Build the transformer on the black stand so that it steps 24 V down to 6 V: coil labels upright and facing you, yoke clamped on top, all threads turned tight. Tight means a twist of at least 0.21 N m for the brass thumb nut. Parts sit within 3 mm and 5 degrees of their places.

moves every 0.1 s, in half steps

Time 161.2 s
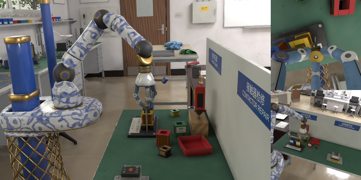C515 R509596557501600501421501438022t500481646i517509645m483509645e460501613

R498498501500514500500
R498498501500524500500
R498498501498540501500
R500498500498552501500i475490485m522485485
R500496500500554500500
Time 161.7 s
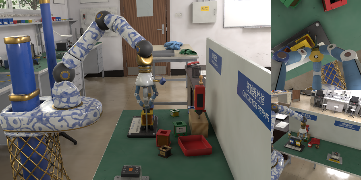C515 R509596558500600501406500465022t500482645i519505645m486513645e462503616

R499496498500548500500i472494485m519481486
R499496498500536500500i471496485m517479486
R497496500500524500500i470499485m516477486
Ri470500485m515475485
R497496500500504500500i469502485m514474485
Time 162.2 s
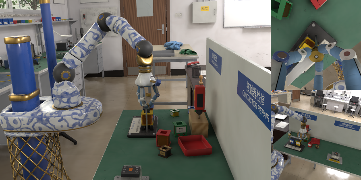C515 R509596557500600501400500493022t500482645i520502645m488515645e464504618

Ri469503486m514472485
hold
R498496501500504500500i468505485m513471484
R498498501500512500500
R497498500500520500500t501518491i468507485m512469484
R497496500500522500500
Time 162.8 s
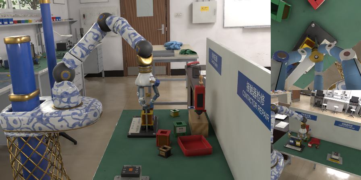C515 R509596557501600501400501500022t500482645i519502645m488515645e464505618

R498496501500520500500t501518490i467508485m512468483
R498498501500514500500t501518490
Rt501519490
Rt501520490i474496486m511469484
Rt501520490i475494486
Rt501515493i481495491m511477489
R501496502t500505498i493499497m504494497
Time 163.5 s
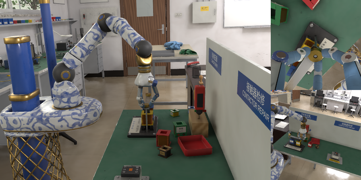C515 R509596557501600501400501508023t500480646i514513646m488514645e464505619

Rt500499500i500501500m499500500
Rt500499500i500501500m498500500
Rt500498500i500502499m497500500
R500498500t500498500i500502499
Rt500494500i505503499m493501500
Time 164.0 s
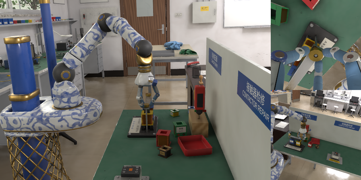C515 R509595557501600501400501509029t500476646i517515646m485516645e464505619

Rt500489500i513505500m486504501
Rt500484500i517506501m482505501
Rt500482500i518507501m481507501
Rt500482500i517507500m482507500
R500486500t500482500i517508500m483508500
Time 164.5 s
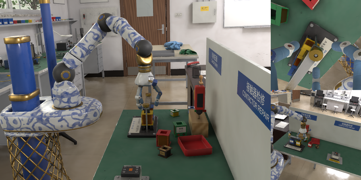C515 R509595557501600501400501509077t500452646i540524646m460523646e464505619

R500464500t500485500i515507500m485508500
R497452497499488498500
R496452493496468495500t500496500i505503500m495503500
R497458490492452494500
R495466485491442492500e464470492
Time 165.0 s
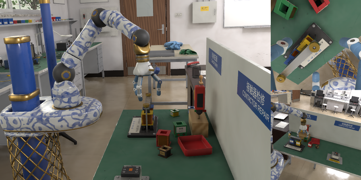C515 R508583556505600497402505481103t500440646i552530647m448530647e457499618

R494472484491438492500
R494476484488438492500
R493478482486438493500
R494478481485436495500
R494480481483438496500
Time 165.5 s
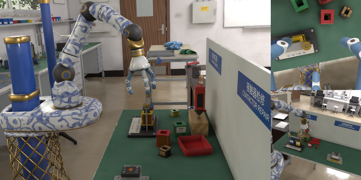C515 R507577551516598491431505428103t500440646i552530647m448530647e445491613

R493478482482440497500
R493478482482442497500
R493480480483446499500
R494480481486458499500
R497484487489470499500
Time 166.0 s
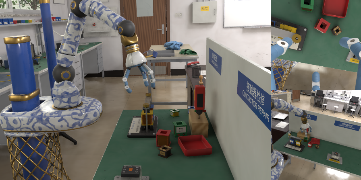C515 R506571546524596485473492404103t500440646i552530647m448530647e435486607

R498490491494482500500
R499496496
hold
hold
hold
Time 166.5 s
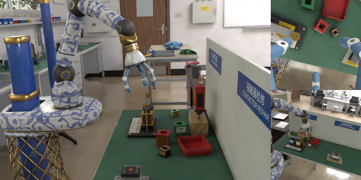C515 R506570545525596485478491403103t500440646i552530647m448530647e433485606

hold
hold
hold
hold
hold
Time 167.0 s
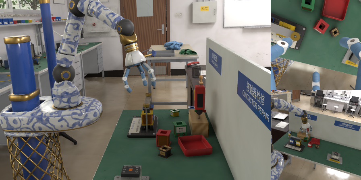C515 R506570545525596485478491403103t500440646i552530647m448530647e433485606

done
